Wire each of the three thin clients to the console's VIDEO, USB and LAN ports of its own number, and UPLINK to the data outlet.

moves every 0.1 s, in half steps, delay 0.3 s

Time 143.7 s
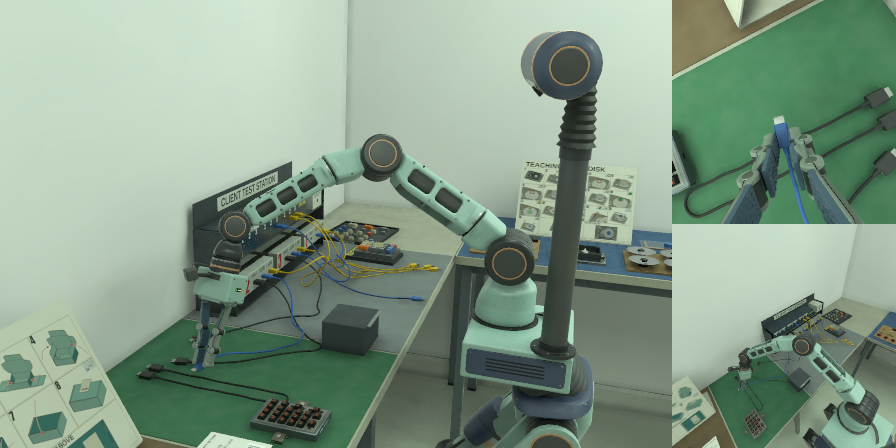C515 R431660575478593469417499556015e525562619

R531460618500532500500
R531464622501536498500
R532470620501536498500
R533472623500536500500
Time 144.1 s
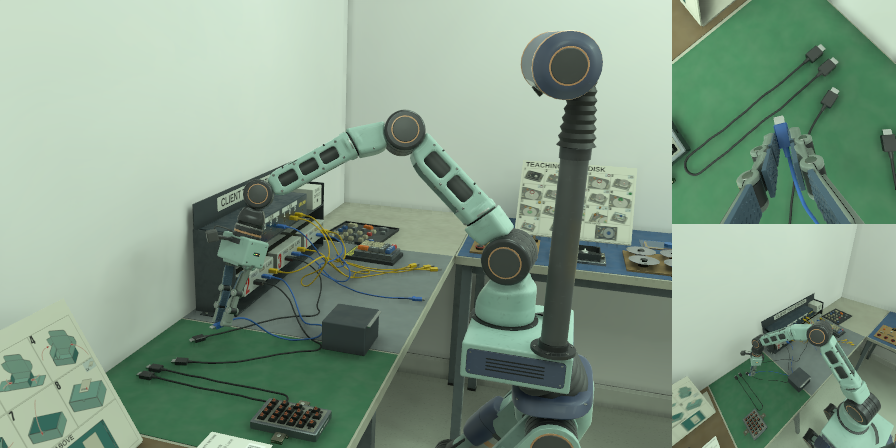C515 R438648600472592473431500573015e538550628

R533474623500538500500
R531476622500538500500
R530478624501538498500
R530480624500538500500
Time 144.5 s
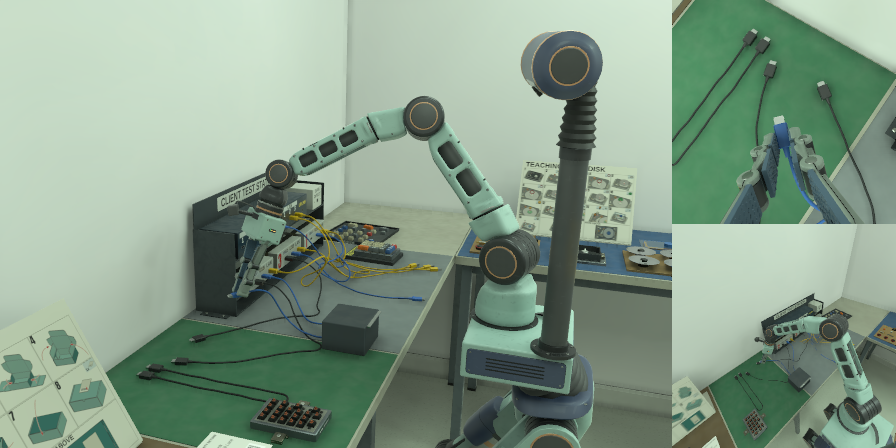C515 R445641627466592482453500588015e550542632

R531482627500536500500
R530482624500536500500
R530484628500536500500
R529486627502534501500
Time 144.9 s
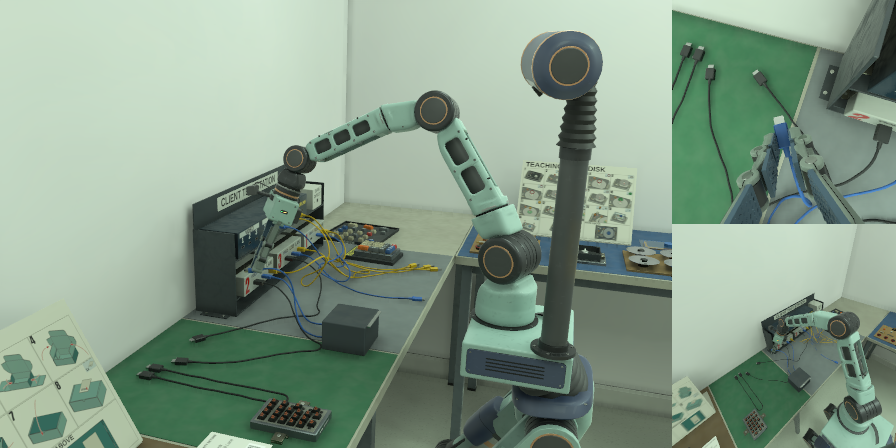C515 R452636654462592492481501598015e557539634

R527488627502532501500
R527490627503530499500e499522538
R524492627500528500500
R519496620500524500500
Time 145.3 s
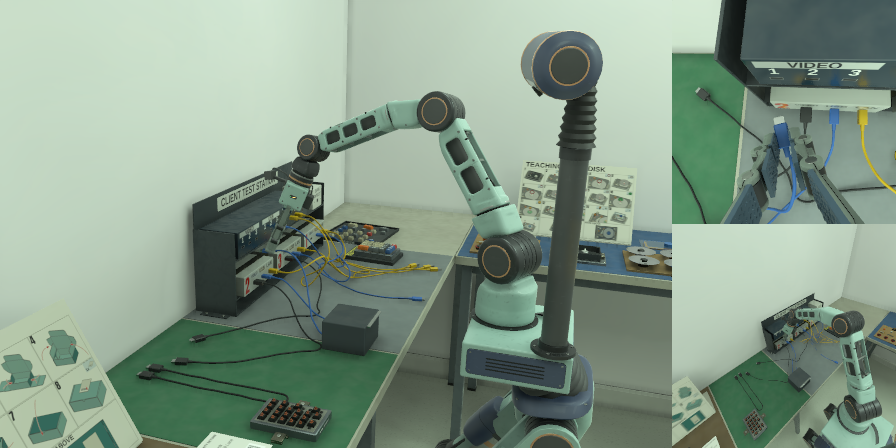C515 R459633681461592501506501600015e559540639

R512500612502520501500
R502502582502514501500
R497504550502508501500
R495502522
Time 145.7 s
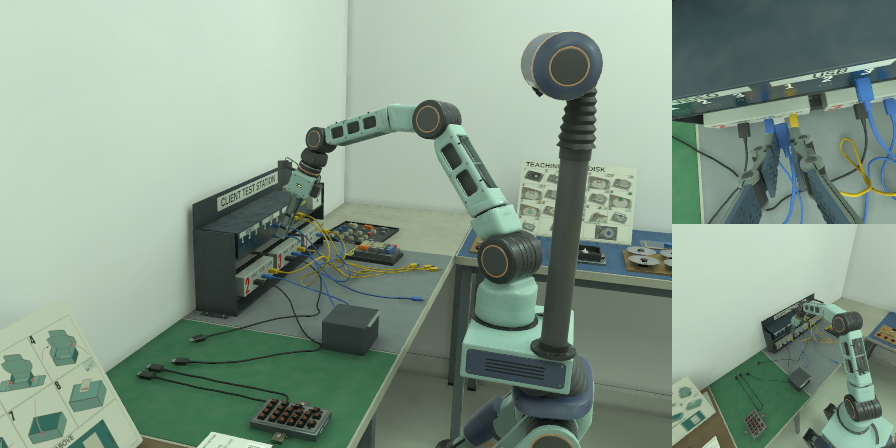C515 R464631708462592509527502596015e558547648

hold
hold
hold
R498500499
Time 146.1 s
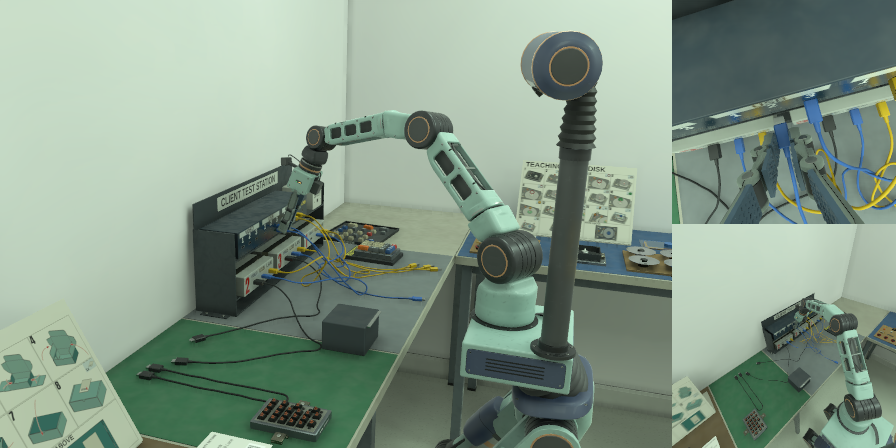C515 R465632721463592512533501594015e555553654

R494500499
R491500500502500501500
R490500502
R490498502
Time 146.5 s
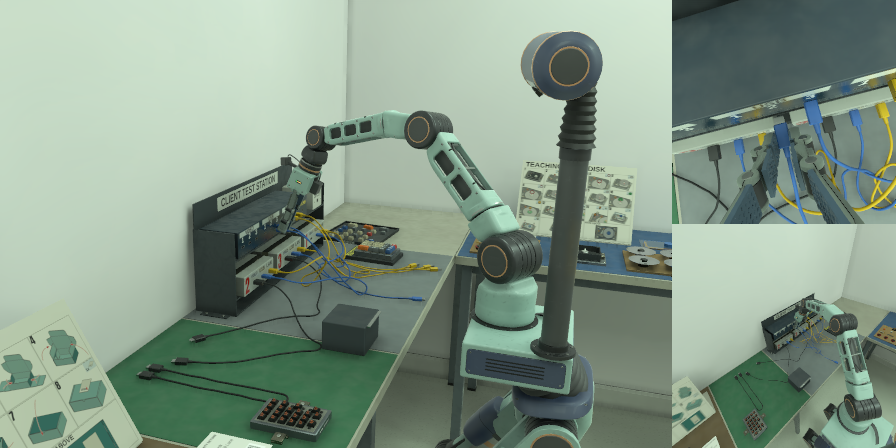C515 R464632721463592512533501594015e555553654

R490500502
R490502502
R489500503
R487500504
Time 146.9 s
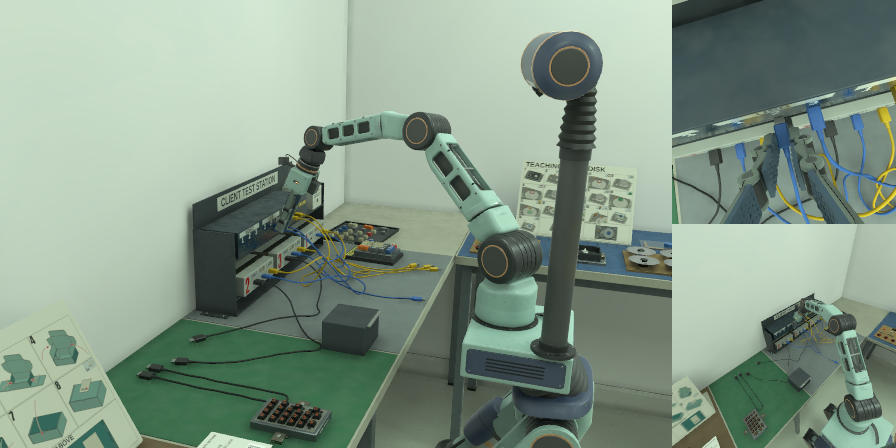C515 R462631721462592513533500594015e554554654

R484500505
R481500506
R478500507
R476500508
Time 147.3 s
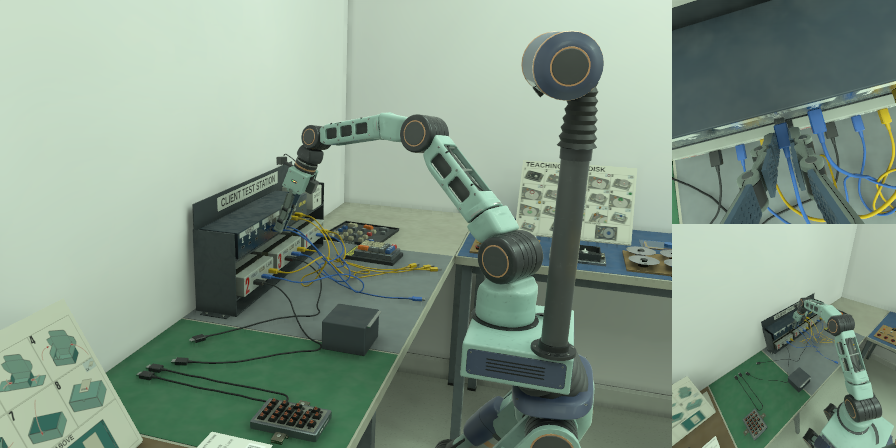C515 R462631721463592513533500594015e552555655

R473500509
R470500509
R470500509503502506500
hold
